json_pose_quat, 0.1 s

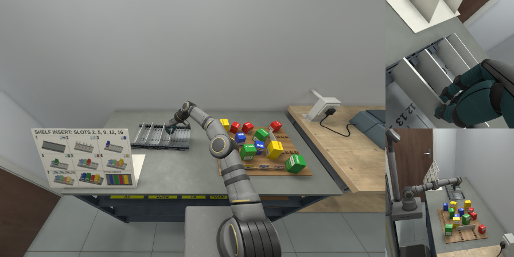R 581 296 66, 1 8 -100, -4 100 8, 0, tips 12 33 105, 18 44 105, 2 42 104. Base. Head 0 46. Camera 20 159 682, 70 0 -72, 0 -100 0
{"arm": {"position": [0.581, 0.296, 0.066], "rotation": [0.007, -0.021, 0.999, 0.040], "gripper": 0.000, "thumb": [0.012, 0.033, 0.105], "index": [0.018, 0.044, 0.105], "middle": [0.002, 0.042, 0.104]}, "base": [0.000, 0.000, 0.000], "head": [0.000, 0.801]}

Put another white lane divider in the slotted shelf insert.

{"arm": {"position": [0.582, 0.301, 0.066], "rotation": [0.007, -0.021, 1.000, 0.014], "thumb": [0.011, 0.050, 0.098], "index": [0.017, 0.036, 0.101], "middle": [0.004, 0.034, 0.100]}}
